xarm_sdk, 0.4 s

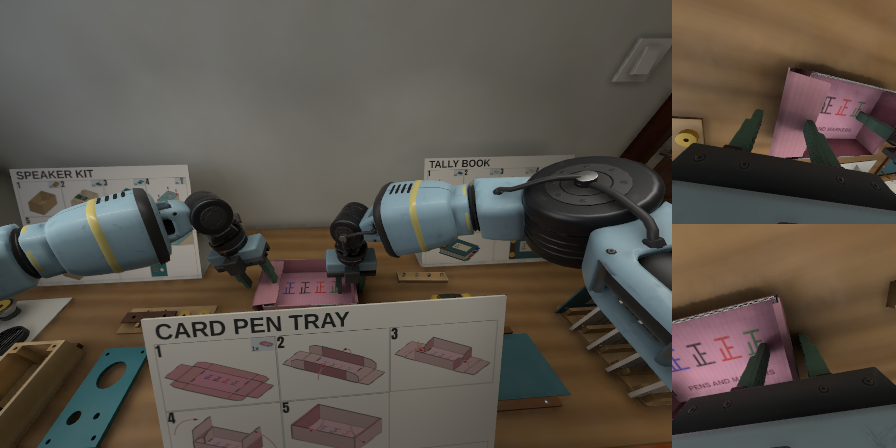R 556 -59 794, 0 -2 -100, -2 -100 2, 43. L 558 159 838, -1 -26 -97, -2 -97 26, 57. Base. Camera 211 -5 1281, 78 -4 -62, -5 -100 0
right.set_servo_cartesian([555.5, -59.3, 794.1, 178.7, -0.2, -1.3])
right.set_gripper_position(329)
left.set_servo_cartesian([557.9, 159.0, 838.2, 165.2, 0.1, -1.3])
left.set_gripper_position(441)
base.move(0.0, 0.0, 0.0)

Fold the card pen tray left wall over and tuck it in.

right.set_servo_cartesian([555.4, -59.4, 782.2, 177.7, 0.0, -1.4])
right.set_gripper_position(340)
left.set_servo_cartesian([559.1, 139.7, 835.7, 161.5, 0.1, -1.3])
left.set_gripper_position(363)
